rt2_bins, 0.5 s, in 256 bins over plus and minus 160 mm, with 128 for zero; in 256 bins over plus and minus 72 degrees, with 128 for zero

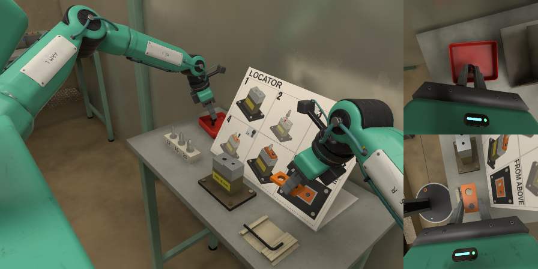R 581 -47 1018, 1 42 -91, 100 -3 -1, 34. L 784 444 909, 33 -17 -93, -45 -89 0, 15. Base. Camera 125 -300 1442, 54 66 -53, 78 -63 0

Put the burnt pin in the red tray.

0 128 128 128 128 128 128 255 128 129 120 128 128 128 255 128 128 128
